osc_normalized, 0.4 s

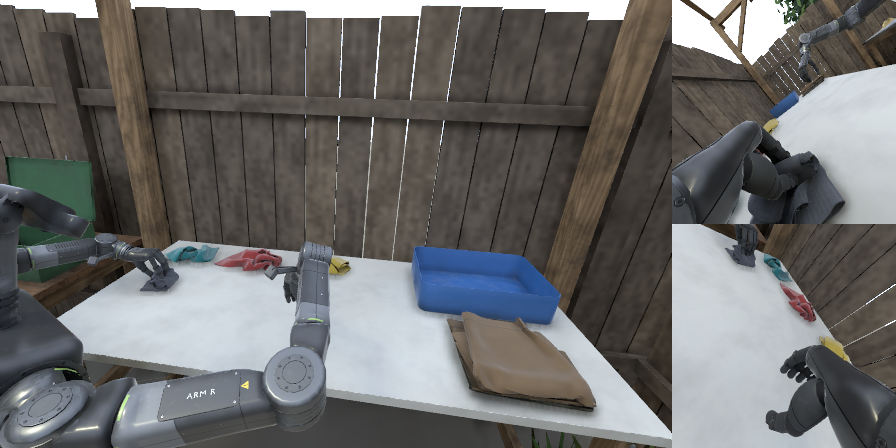R 594 -216 113, 0 0 -100, 51 86 0, 58, tips 15 10 124, 21 83 125, 4 83 125, -13 83 122, -28 86 109. L 527 362 45, 28 -50 -82, -40 72 -57, 8, tips 15 -28 126, 22 -51 126, 4 -51 127, -13 -48 123, -27 -49 109. Base. Camera 18 -696 641, 80 49 -35, 53 -84 4

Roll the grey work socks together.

[0.000, 0.000, 0.000, 0.000, 0.000, 0.000, -0.21, 0.000, 0.000, 0.000, 0.000, 0.000, 0.000, 0.000, 0.000, 0.000, 0.000, 0.000, 0.000, 0.000, 0.000, 0.000, -0.005, 0.012, 0.010, 0.059, 0.037, 0.000, 1.00, -0.007, 0.078, 0.026, 0.009, -0.085, 0.024, -0.007, -0.077, 0.021, -0.006, -0.061, 0.011, -0.016, -0.049, 0.013, 0.000, 0.000, 0.000]
